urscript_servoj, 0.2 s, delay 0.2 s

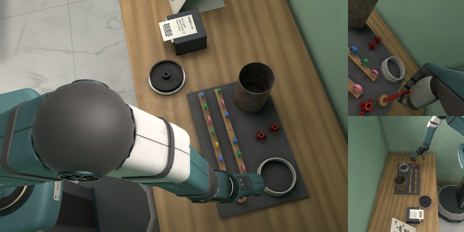R joints 14 48 120 -26 -16, 553 -113 108, 0 -17 -99, 100 -2 0, 0, tips 15 39 124, 16 57 125, 7 44 66. Torso joints 791. Base. Camera 418 -187 945, 1 36 -93, 97 -22 -8
servoj([0.2358, 0.8362, 2.0870, -0.4495, -0.2710])
rq_move(255)
set_thumb([0.015, 0.039, 0.124])
set_index([0.016, 0.057, 0.125])
set_middle([0.007, 0.044, 0.066])
set_torso([0.791])
set_base([0.000, 0.000, 0.0000])

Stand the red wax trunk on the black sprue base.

servoj([0.2360, 0.7957, 2.1036, -0.4244, -0.2711])
set_thumb([0.016, 0.047, 0.121])
set_index([0.018, 0.050, 0.122])
set_middle([0.007, 0.045, 0.063])
set_base([0.000, 0.000, 0.0006])
